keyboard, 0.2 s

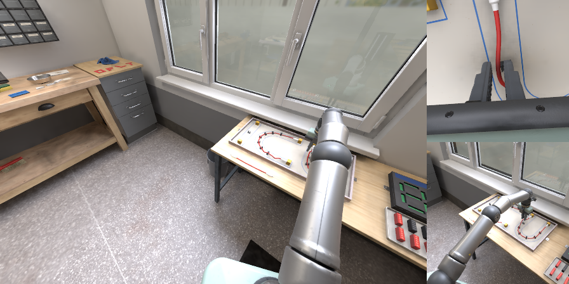R 544 604 598, 0 100 0, 73 0 -69, 15. Base. Camera 657, 0 67 74, 100 0 0

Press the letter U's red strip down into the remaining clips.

> f6
